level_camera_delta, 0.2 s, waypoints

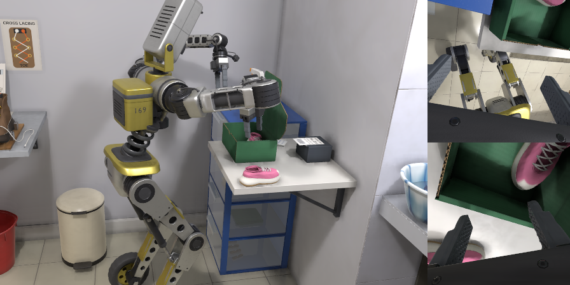R 193 587 1614, 14 99 10, 64 -17 75, 69. L 59 473 1884, 9 93 -37, 22 -38 -90, 110. Base. Camera 722, 2 37 93, 100 -5 0

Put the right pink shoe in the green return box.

R502500471497482501500 L500500500 B500500500
